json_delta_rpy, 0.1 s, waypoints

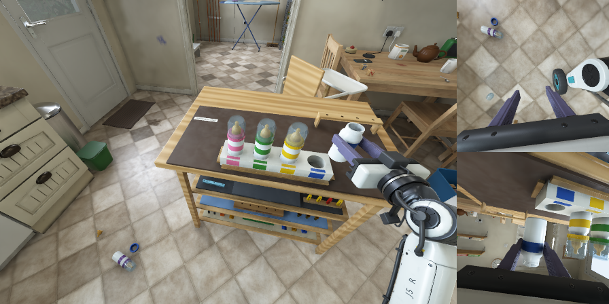R 520 -334 1018, 98 0 -20, 0 100 0, 53. L 77 392 522, 0 1 -100, 0 -100 -1, 69. Base. Head 0 46. Camera 151 0 1350, 70 0 -72, 0 -100 0

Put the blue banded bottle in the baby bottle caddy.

{"right": {"position": {"x": -1.0, "y": -1.0, "z": 0.0}, "rotation": {"roll": 0.1, "pitch": 0.4, "yaw": -0.4}, "grip": 0.31}, "left": {"position": {"x": 1.0, "y": 0.0, "z": 0.0}, "rotation": {"roll": -0.5, "pitch": -0.2, "yaw": -0.5}}, "base": {"forward": 0.0, "left": 0.0, "turn_left": 3.3}, "head": {"pan": 0.0, "tilt": 0.2}}
